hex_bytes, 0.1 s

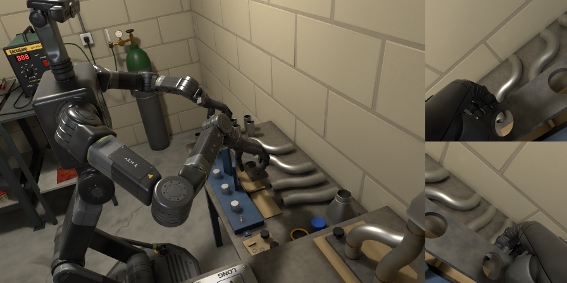R 41 685 898, 0 100 0, 95 0 31, 52, tips 15 15 125, 21 81 126, 4 82 126, -13 82 122, -28 77 109. L -60 685 1208, 0 100 0, -95 0 -31, 52, tips 15 -15 125, 20 -81 126, 4 -81 126, -13 -82 122, -28 -77 109. Base. Camera 876, -7 53 84, 99 13 0

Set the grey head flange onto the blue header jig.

7C66FE83D8008008009D78008008008008008008008008008008008008008008008399058368008008009D6800800800800800800800800800800800800800800800800800800
